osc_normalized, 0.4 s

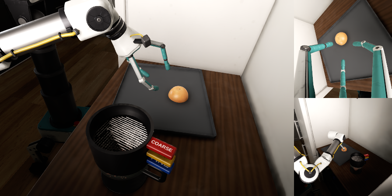R 554 -270 110, 55 26 -79, -72 -33 -61, 79, tips 0 -46 199, 40 23 200, -40 23 200. Base. Camera 541 -793 440, -2 77 -63, 100 7 5

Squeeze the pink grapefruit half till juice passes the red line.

[0.241, 0.092, -0.084, -0.254, 0.570, 0.005, 0.10, 0.000, 0.000, 0.000, 0.000, 0.000, 0.000, 0.000, 0.000, 0.000, 0.000, 0.000, 0.000]
